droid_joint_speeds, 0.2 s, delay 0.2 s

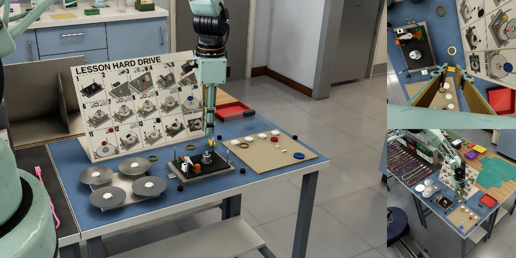R joints -16 62 86 0 33 58, 872 240 65, -2 0 -100, 67 74 -2, 26. Torso joints 288. Base. Camera -110 -517 665, 69 57 -44, 64 -77 0

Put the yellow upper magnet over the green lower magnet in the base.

[0.00, 0.00, 0.00, 0.00, 0.00, 0.00, 0.85, 0.000, 0.000, 0.000, 0.00]
